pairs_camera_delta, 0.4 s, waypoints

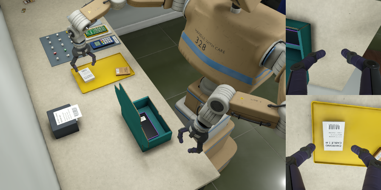R -308 -151 1364, -2 63 78, 85 -40 34, 76, tips 0 -46 146, 0 46 146. L 172 201 1024, -24 61 75, 63 69 -37, 32, tips 0 25 146, 0 -24 146. Base. Camera 1053, 2 -63 -78

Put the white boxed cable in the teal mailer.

R: position x=-2 y=+37 z=+47 rotation rx=+0.1 ry=-0.7 rz=-1.2 grip=-2 thumb thumb_x=+0 thumb_y=+1 thumb_z=+0 index index_x=+0 index_y=-1 index_z=+0 | L: position x=-1 y=+0 z=+0 grip=+1 thumb thumb_x=+0 thumb_y=+0 thumb_z=+0 index index_x=+0 index_y=+0 index_z=+0
